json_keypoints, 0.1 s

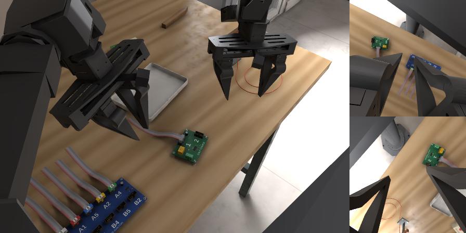R 362 -66 139, -17 14 -97, 46 89 5, 66. L 377 168 190, -34 -22 -91, -35 93 -9, 22. Camera 136 309 530, 49 -44 -75, -64 -77 3
{"right": {"points": [382.1, -82.9, 255.9, 342.1, -103.8, 136.7, 381.5, -27.5, 141.2]}, "left": {"points": [417.6, 194.1, 299.5, 369.3, 187.4, 187.9, 384.1, 148.2, 191.8]}}

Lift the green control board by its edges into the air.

{"right": {"points": [392.1, -82.4, 247.4, 344.3, -94.2, 129.8, 392.7, -23.3, 134.4]}, "left": {"points": [426.7, 191.0, 300.5, 370.4, 175.1, 193.6, 389.0, 137.5, 197.8]}}
